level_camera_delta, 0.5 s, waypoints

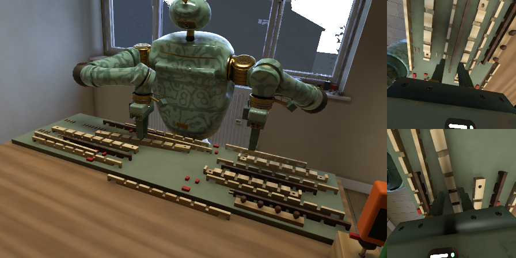R -159 393 852, 0 100 0, -22 0 -98, 36. L 209 327 687, 0 100 0, -36 0 -93, 30. Base. Camera 1231, 3 39 92, 100 -8 0

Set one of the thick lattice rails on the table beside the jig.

R498526499 L500500500 B500500500
